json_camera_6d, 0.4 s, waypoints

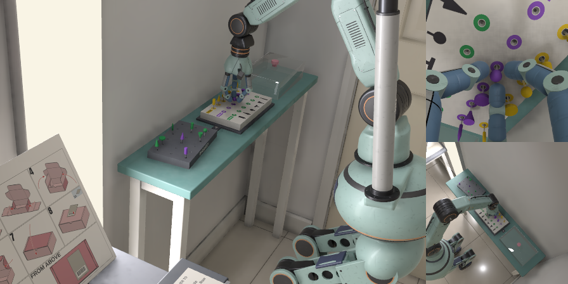R 71 -150 1952, -10 87 49, -88 -30 37, 18, tips 0 -18 147, 15 8 147, -14 8 147. Base. Camera 872, 9 -87 -49
{"arm": {"position": [0.071, -0.150, 1.952], "rotation": [-0.464, 0.394, -0.793, -0.881, -0.302, 0.366], "gripper": 0.018, "thumb": [0.000, -0.018, 0.147], "index": [0.015, 0.008, 0.147], "middle": [-0.014, 0.008, 0.147]}, "base": [0.000, 0.000, 0.000]}

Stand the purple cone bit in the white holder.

{"arm": {"position": [0.062, -0.175, 1.913], "rotation": [-0.464, 0.394, -0.793, -0.880, -0.302, 0.366], "gripper": 0.016, "thumb": [0.000, -0.016, 0.147], "index": [0.014, 0.008, 0.147], "middle": [-0.014, 0.008, 0.147]}, "base": [0.000, 0.000, -0.001]}
